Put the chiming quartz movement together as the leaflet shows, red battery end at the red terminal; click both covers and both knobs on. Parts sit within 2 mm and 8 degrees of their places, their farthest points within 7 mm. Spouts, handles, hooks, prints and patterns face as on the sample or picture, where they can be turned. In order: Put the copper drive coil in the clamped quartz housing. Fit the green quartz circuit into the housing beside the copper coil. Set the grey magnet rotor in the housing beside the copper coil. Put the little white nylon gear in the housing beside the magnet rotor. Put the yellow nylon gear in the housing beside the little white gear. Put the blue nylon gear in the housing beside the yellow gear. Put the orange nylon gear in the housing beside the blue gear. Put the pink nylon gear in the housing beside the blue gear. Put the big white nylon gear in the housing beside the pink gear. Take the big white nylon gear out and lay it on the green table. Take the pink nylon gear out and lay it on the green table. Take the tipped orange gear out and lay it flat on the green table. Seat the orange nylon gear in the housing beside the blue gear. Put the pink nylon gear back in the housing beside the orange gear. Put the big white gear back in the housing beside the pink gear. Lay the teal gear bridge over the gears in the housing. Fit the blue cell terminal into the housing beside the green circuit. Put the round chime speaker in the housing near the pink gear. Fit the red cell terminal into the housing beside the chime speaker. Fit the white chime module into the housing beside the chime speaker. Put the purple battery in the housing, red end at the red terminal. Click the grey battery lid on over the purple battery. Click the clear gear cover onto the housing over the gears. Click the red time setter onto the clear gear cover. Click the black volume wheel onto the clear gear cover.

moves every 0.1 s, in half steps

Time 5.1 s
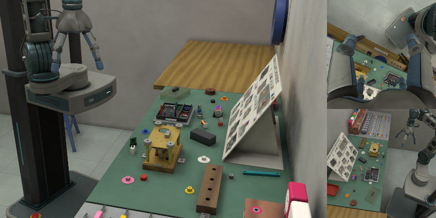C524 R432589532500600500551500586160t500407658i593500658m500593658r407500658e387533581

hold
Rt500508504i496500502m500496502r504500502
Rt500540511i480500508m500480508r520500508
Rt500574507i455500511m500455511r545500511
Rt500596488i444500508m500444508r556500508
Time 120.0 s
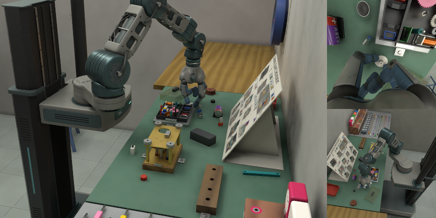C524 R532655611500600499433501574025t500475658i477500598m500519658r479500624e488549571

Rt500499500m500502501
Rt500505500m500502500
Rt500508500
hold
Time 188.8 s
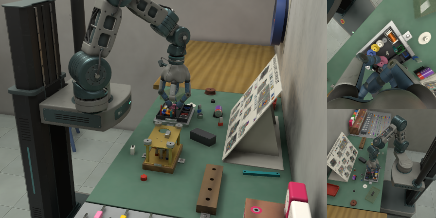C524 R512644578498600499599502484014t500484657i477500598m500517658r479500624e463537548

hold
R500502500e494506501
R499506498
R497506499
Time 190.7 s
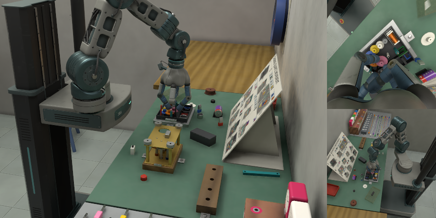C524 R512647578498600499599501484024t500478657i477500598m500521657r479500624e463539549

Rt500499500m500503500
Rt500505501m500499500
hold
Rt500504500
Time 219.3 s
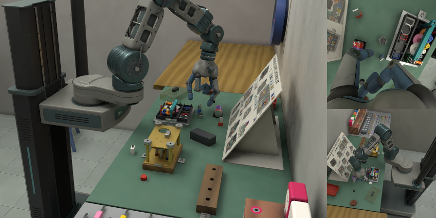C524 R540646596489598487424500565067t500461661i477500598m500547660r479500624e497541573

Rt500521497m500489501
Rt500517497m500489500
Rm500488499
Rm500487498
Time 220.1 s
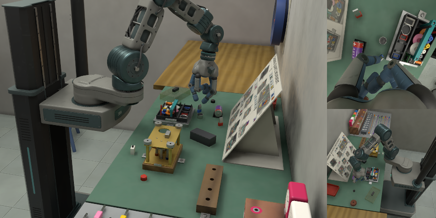C524 R540646596489598487424500565017t500484658i477500598m500520658r479500624e497541573

hold
hold
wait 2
R501510497500502500500
R499522494500504500500
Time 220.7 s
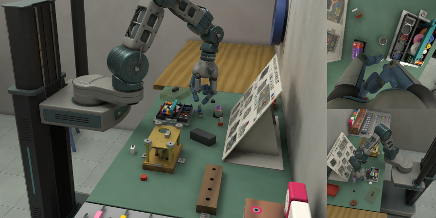C524 R540647595489598487425500566015t500484658i477500598m500518657r479500624e497541573

R498530492500504500500
R497526495500504500500
R497516499500504500500
R500508500
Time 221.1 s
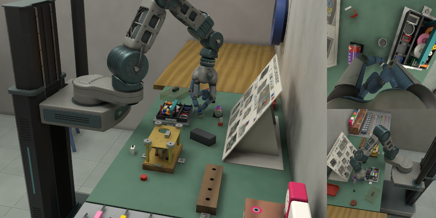C524 R539652594488598487427500568015t500484658i477500598m500518657r479500624e499542574

hold
hold
hold
Rt500504500m500495500
hold
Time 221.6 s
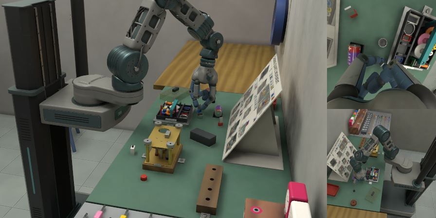C524 R539652594488598487427500568011t500486658i477500598m500516658r479500624e499542574

hold
hold
hold
Rt500501499
hold
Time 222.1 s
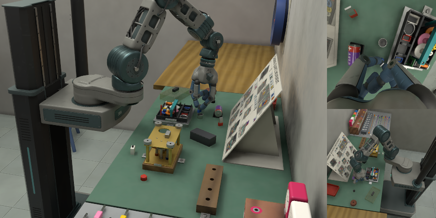C524 R539652594488598487427500568007t500488658i477500598m500514658r479500624e499542574

Rt500502499m500499499
Rm500498499
hold
Rm500497499
hold
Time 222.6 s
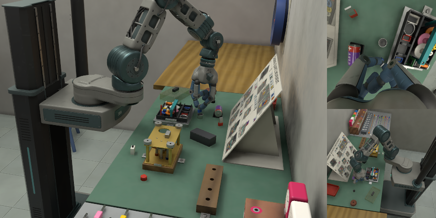C524 R539652594488598487427500568006t500489657i477500598m500514657r479500624e499542574

Rt500500499
R500494500500504500500t500499500m500497499
R501482502500514500500
R498470501500528500500
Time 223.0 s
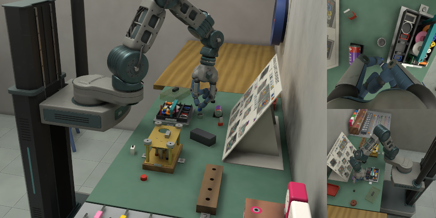C524 R539649595487598488432500573006t500487658i477500598m500513657r479500624e499542573

R495462498500544500500
R485458494500556500500
R478460489499564503500
R471470489499568503500
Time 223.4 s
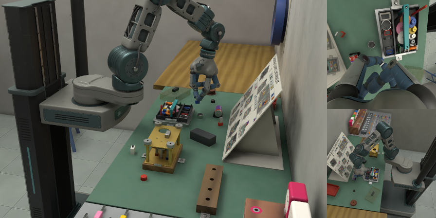C524 R536641593483598494467500594006t500487658i477500598m500513657r479500624e494538569

R464486488499570503500
R460500490501564502500
R462512494501556502500
R470518496501544502500
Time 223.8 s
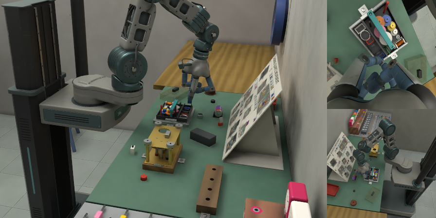C524 R528642592482598502510500600006t500487658i477500598m500513657r479500624e488536564

R483522498499532503500
R493518499501518502500
R498512501501508502500
hold
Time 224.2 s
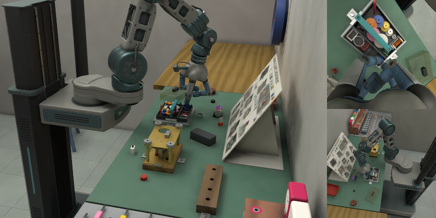C524 R526645592481598504522500598006t500487658i477500598m500513657r479500624e489536563

hold
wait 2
R501502497501500497500
R499506498502502495500
R499506498
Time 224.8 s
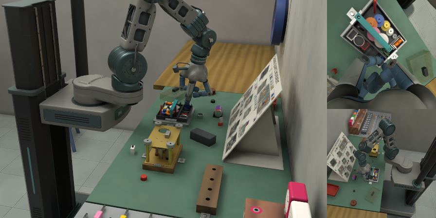C524 R527645592483598505522499597006t500487658i477500598m500513657r479500624e488536563

R500506500
R500506500
R500506500
R500506500
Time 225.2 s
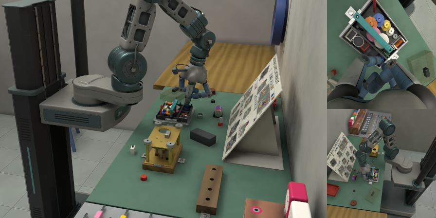C524 R526647592483598505523499597006t500487658i477500598m500512657r479500624e489536563

R500506500
hold
R500504500
hold
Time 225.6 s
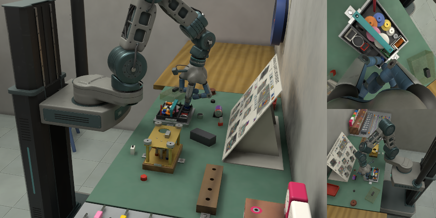C524 R527647592483598505523499597006t500487657i477500598m500512657r479500624e489536563

hold
hold
R500500500
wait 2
Rt500499500m500503500
Rt500498500m500505500
Rt500497500m500506500
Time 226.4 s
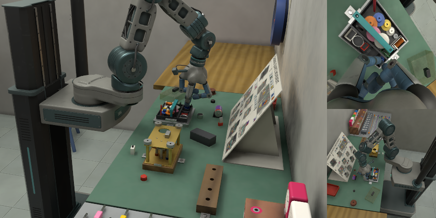C524 R527647592483598505523499597009t500486657i477500598m500514657r479500624e489536563

Rt500498500m500502500
Rt500501500m500499500
hold
hold
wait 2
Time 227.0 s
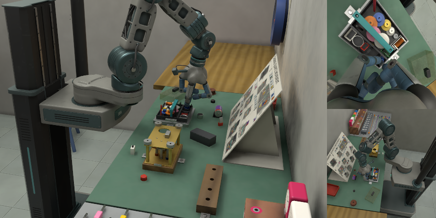C524 R527647592483598505523499597010t500486658i477500598m500515657r479500624e489536563

R498492501499500494500
R498486501498500488500
R497480499495500482500
R497480499494500481500
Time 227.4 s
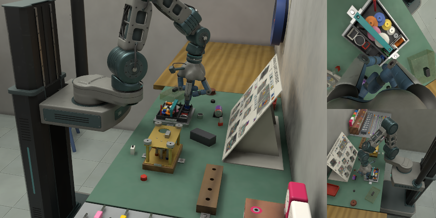C524 R527644592493600503522499597010t500486658i477500598m500515657r479500624e484535562

R498484501495500482500
R498488501496500489500
R500492500497500495500
hold
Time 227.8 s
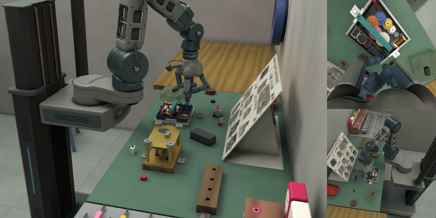C524 R527642592500600500523500597010t500486658i477500598m500515657r479500624e478533561

hold
hold
Rt500504500m500494500
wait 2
Rm500498500
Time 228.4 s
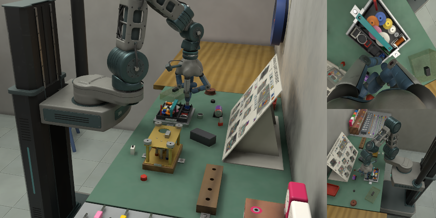C524 R527642592500600500522500597001t500490658i477500598m500510657r479500624e478533561

hold
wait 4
R498504501
R498508501
hold
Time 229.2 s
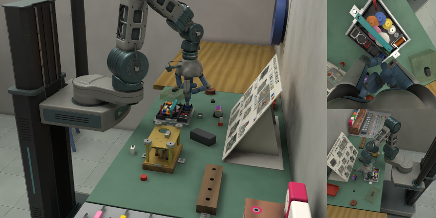C524 R526643592500600500522500597001t500490658i477500598m500510657r479500624e479533561

R498504501
R498506501
R500508500
R500508500
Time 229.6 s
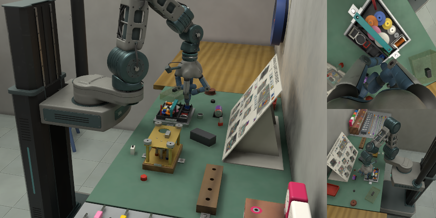C524 R526644592500600500522500597000t500490658i477500598m500510657r479500624e479534562

R500510500
R500510500
R500512500m500500501
Rt500499501
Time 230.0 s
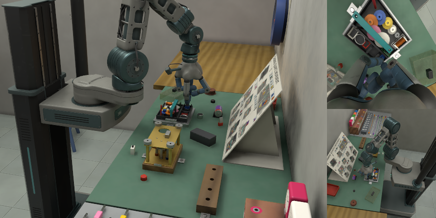C524 R526646592500600500522500597000t500491657i477500598m500509657r479500624e480534562

Rt500498502
hold
Rt500497502
hold
Rt500490499m500507500
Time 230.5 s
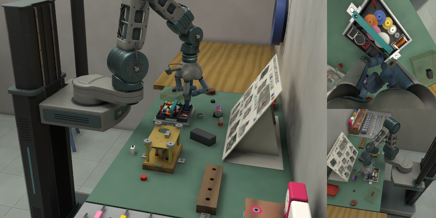C524 R526645592500600500522500597000t500490658i477500598m500509658r479500624e480534562

hold
Rt500490498m500507500
Rt500490500m500507500
Rt500494501m500507500
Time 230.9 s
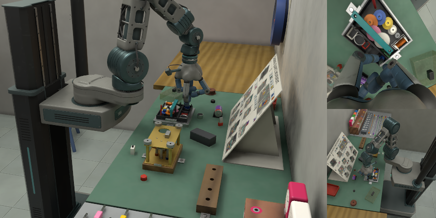C524 R526646592500600500522500597023t500476657i477500598m500518658r479500624e481534562

Rm500508500
Rt500500501m500507500
Rt500501500
hold
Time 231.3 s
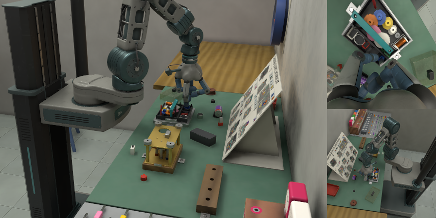C524 R526646592500600500522500597031t500475658i477500598m500526658r479500624e481534562

hold
R500490500
R501480497
R508480491
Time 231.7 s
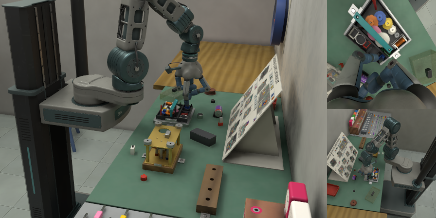C524 R526644592500600500522500597031t500476658i477500598m500526658r479500624e479534562

R519490480
R532506468
R540518457
R542522456
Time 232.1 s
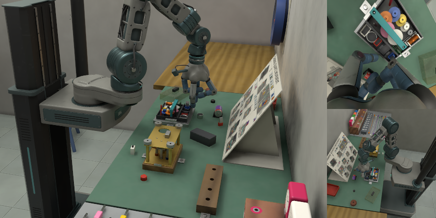C524 R533645585499600500522500597031t500476658i477500598m500526658r479500624e482534561

R537522461
R527520471
R515518482
R508512493
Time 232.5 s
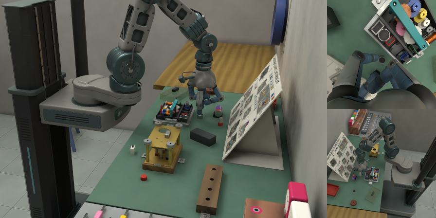C524 R538649579500600500522500597031t500476658i477500598m500526658r479500624e488536560

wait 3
R500500500
hold
hold
R499510503
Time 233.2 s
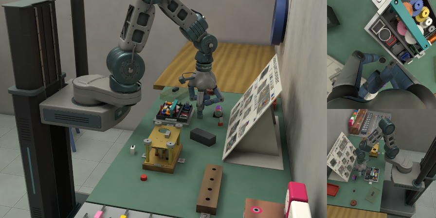C524 R539650579500600500522500597031t500476658i477500598m500526658r479500624e489536560

R500518504
R499522503
R498520501
R500514500
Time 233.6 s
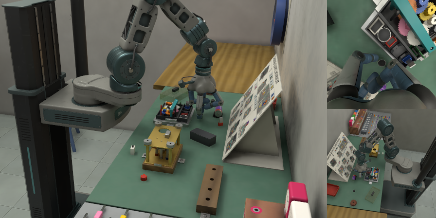C524 R538654580500600500523500597031t500476658i477500598m500526658r479500624e491537562

hold
hold
R500500500
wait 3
Rt500506500m500494500
hold
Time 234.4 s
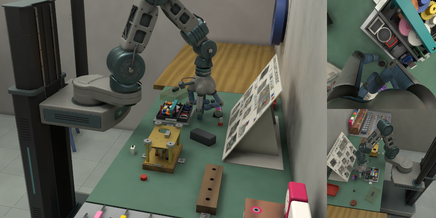C524 R538655580500600500522500597029t500477658i477500598m500525658r479500624e492538562

Rt500505500
hold
Rt500502500m500497499
Rt500503499m500495499
Rt500504499m500494498
Rt500504498m500493498
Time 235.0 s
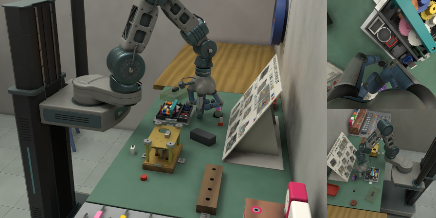C524 R538655580500600500522500597020t500482658i477500598m500521658r479500624e492538562

Rm500492497
Rt500504497m500492496
hold
hold
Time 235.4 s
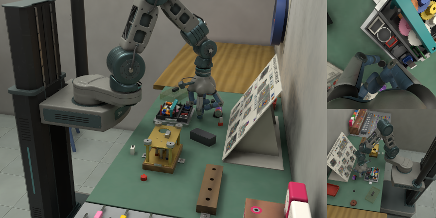C524 R538655580500600500522500597019t500482657i477500598m500520658r479500624e492538562

R499488498
R495474496497500499500
R482458489496500500500
R467452482495500503500
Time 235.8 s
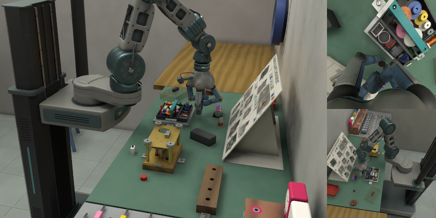C524 R536649579500600498523502597019t500482657i477500598m500520657r479500624e487536560

R451458475493500504500
R444472470493500504500
R443492472493500504500
R452508476495500503500e473498476
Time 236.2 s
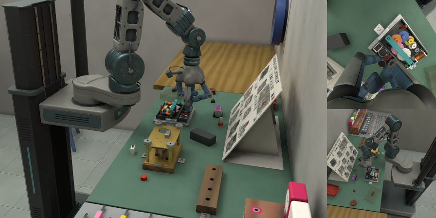C524 R525644573498600494522507597019t500482657i477500598m500520657r479500624e476533555

R469520485
R484522493498500501500
R496516500
hold
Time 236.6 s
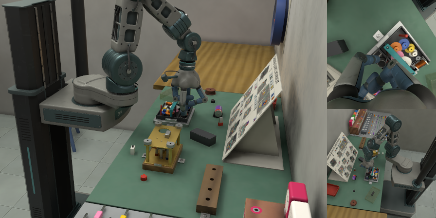C524 R522648571497600492522508597019t500482657i477500598m500520657r479500624e475534554

R499502498
Re502504492
hold
hold
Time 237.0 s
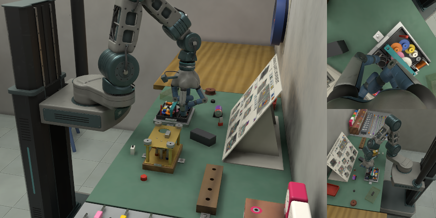C524 R522648571497600492522508597019t500482657i477500598m500520657r479500624e476534553

hold
hold
hold
R501502502
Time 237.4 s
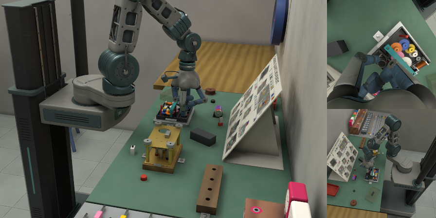C524 R522648571497600492522508597019t500482657i477500598m500520657r479500624e476534553

R501506502
R500508500
R498508501
hold
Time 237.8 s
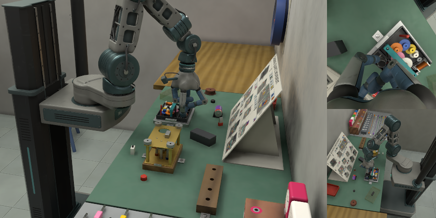C524 R522650571497600492522508597019t500482657i477500598m500520657r479500624e477534554

hold
hold
Rt500497500m500506500
Rt500495500m500508499
Rt500494500
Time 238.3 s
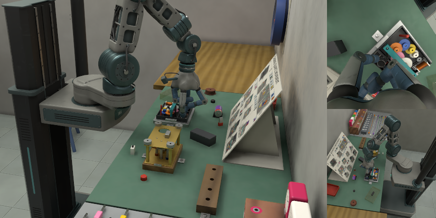C524 R522650571497600492522508597028t500478657i477500598m500525657r479500624e477534554

Rt500498500m500503500
Rt500501500m500499501
Rm500497501
hold
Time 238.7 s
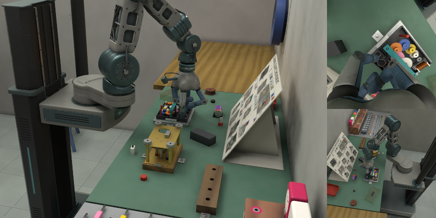C524 R522650571497600492522508597028t500478657i477500598m500525658r479500624e477534554

Rt500500501
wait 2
R502490499502498499500
R505478497502492499500
R519472494501486497500
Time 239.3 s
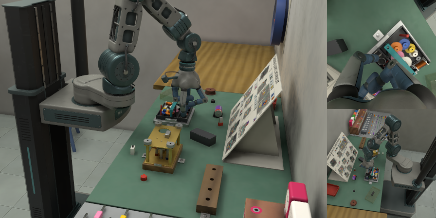C524 R522647571498600493520507598028t500478658i477500598m500524658r479500624e475534553

R535474489502478495500
R552480487502468492500
R561484482503462489500
R567492481505458488500
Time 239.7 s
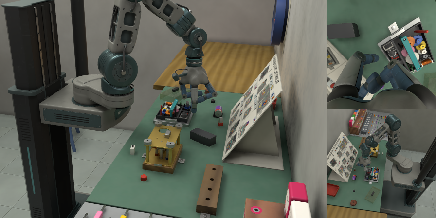C524 R532643569505600495499505600028t500478658i477500598m500524658r479500624e476534551

R569498480507456487500
R567502481507456487500
R564504480506460490500
R560504484507466492500
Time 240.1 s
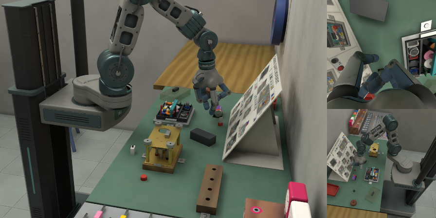C524 R546643565513599502469502595028t500478658i477500598m500524658r479500624e481536549

R553506488505474493500
R537510493504482495500
R524512498503488496500
R513508499
